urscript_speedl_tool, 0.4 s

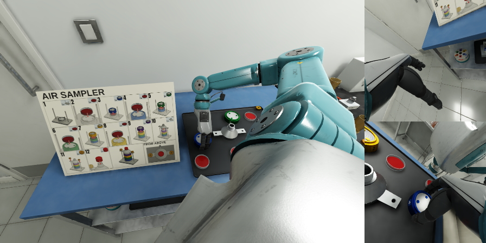R 90 485 365, 0 100 0, -2 0 -100, 68, tips 15 3 125, 21 86 125, 4 87 125. L -353 468 -58, 5 100 -4, 79 -6 -61, 96, tips 15 12 123, 21 -106 124, 4 -106 125. Base. Head -53 46. Camera 1361, 0 72 70, 100 0 0

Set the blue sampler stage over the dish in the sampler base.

speedl(in_tool([-0.004, -0.005, -0.039, 0.00, 0.01, 0.01]), a=5) # right
rq_move(117) # right
set_thumb([0.001, 0.014, 0.000]) # right
set_index([0.002, -0.011, 0.000]) # right
set_middle([0.000, -0.012, 0.001]) # right
speedl(in_tool([0.000, 0.000, 0.000, 0.00, 0.00, 0.00]), a=5) # left
rq_move(0) # left
set_thumb([0.000, 0.000, 0.000]) # left
set_index([0.000, 0.000, 0.000]) # left
set_middle([0.000, 0.000, 0.000]) # left
set_base([0.000, 0.000, 0.000])
set_head([0.00, 0.00])
